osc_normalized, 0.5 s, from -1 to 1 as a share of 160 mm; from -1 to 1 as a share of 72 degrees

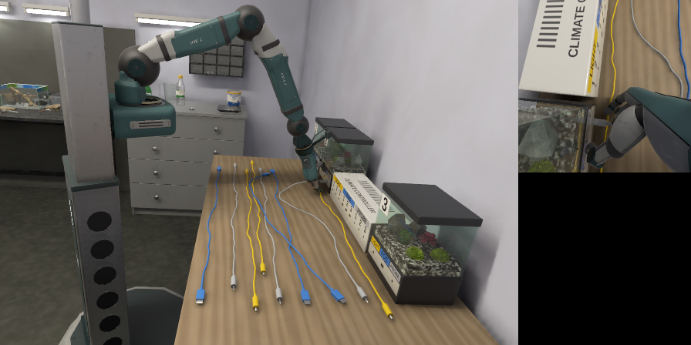R 647 -212 43, 81 16 -57, -46 -44 -77, 43, tips 16 8 120, 15 87 122, 6 44 70. Base. Camera -204 -1050 491, 52 77 -35, 84 -53 8

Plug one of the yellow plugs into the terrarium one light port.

[-0.191, 0.256, 0.184, -0.090, -0.008, 0.202, -0.12, -0.010, -0.006, 0.000, -0.003, 0.015, 0.002, 0.000, 0.000, 0.008, 0.000, 0.000, 0.000]
